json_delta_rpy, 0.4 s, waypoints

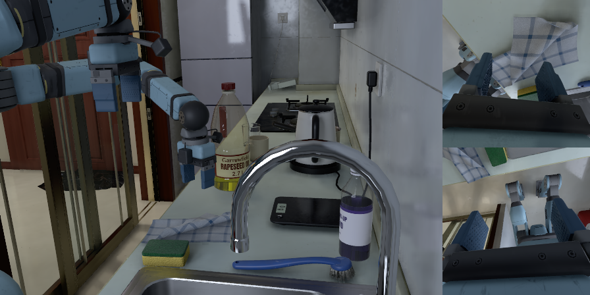R 504 87 374, 0 0 -100, 0 -100 0, 94. L 559 375 112, 0 -1 -100, 85 -52 1, 65. Camera 863 -635 495, -22 94 -27, 98 22 -4

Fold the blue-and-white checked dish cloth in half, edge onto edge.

{"right": {"position": {"x": 0.1, "y": 0.0, "z": -0.1}}, "left": {"position": {"x": 2.8, "y": 7.6, "z": -24.8}, "rotation": {"roll": 0.2, "pitch": 0.1, "yaw": 5.4}, "grip": 0.26}}
